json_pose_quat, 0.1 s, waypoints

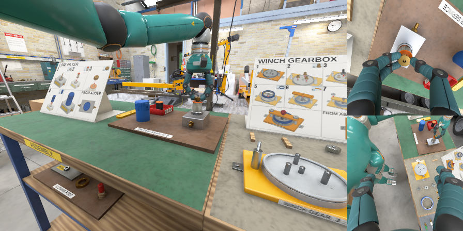R 366 -108 467, -10 62 -78, 99 17 1, 126, tips 0 -75 146, 12 74 147, -12 74 147. L 593 370 120, 0 0 -100, -69 72 0, 17, tips 0 18 144, 12 -16 145, -12 -16 145. Base. Head 46 17. Camera 172 67 204, 66 69 -30, 72 -70 0
{"right": {"position": [0.366, -0.108, 0.467], "rotation": [0.251, -0.609, -0.721, -0.216], "gripper": 0.126, "thumb": [0.000, -0.075, 0.146], "index": [0.012, 0.074, 0.147], "middle": [-0.012, 0.074, 0.147]}, "left": {"position": [0.593, 0.370, 0.120], "rotation": [0.001, 0.373, -0.928, 0.001], "gripper": 0.017, "thumb": [0.000, 0.018, 0.144], "index": [0.012, -0.016, 0.145], "middle": [-0.012, -0.016, 0.145]}, "base": [0.000, 0.000, 0.000], "head": [0.801, 0.304]}

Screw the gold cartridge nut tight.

{"right": {"position": [0.366, -0.109, 0.467], "rotation": [0.251, -0.610, -0.720, -0.216]}, "left": {"position": [0.593, 0.370, 0.121], "rotation": [-0.003, -0.107, -0.994, 0.002], "gripper": 0.002, "thumb": [0.000, -0.003, 0.135], "index": [0.012, -0.001, 0.140], "middle": [-0.012, -0.004, 0.141]}, "head": [0.799, 0.303]}
